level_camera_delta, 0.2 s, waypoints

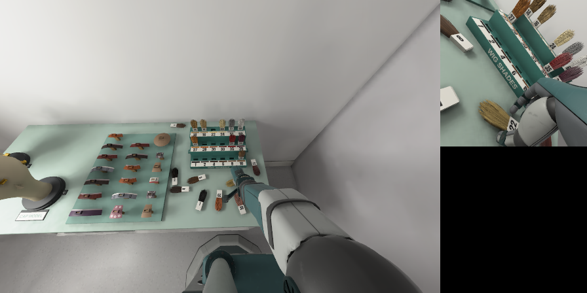R 81 691 249, 11 99 3, -21 0 98, 23, tips 15 20 124, 15 72 125, 7 44 74. Base. Head 89 57. Camera 706, 0 84 54, 100 0 0

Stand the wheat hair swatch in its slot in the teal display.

R505499502504482487499t500499500i500501500m500500500 B500500500 E499500
